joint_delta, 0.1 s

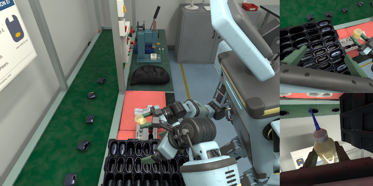R joints 21 2 -25 120 -6 -32 0, 520 -50 171, 93 37 -8, -38 92 -10, 46. L joints 88 52 -43 133 72 -93 -141, 458 190 318, 50 -29 -82, -50 -87 0, 110. Torso joints 437. Base. Camera 482 557 864, 5 -77 -64, -100 -5 -2

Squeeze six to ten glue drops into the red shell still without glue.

R476484500488510533520499 B500500500
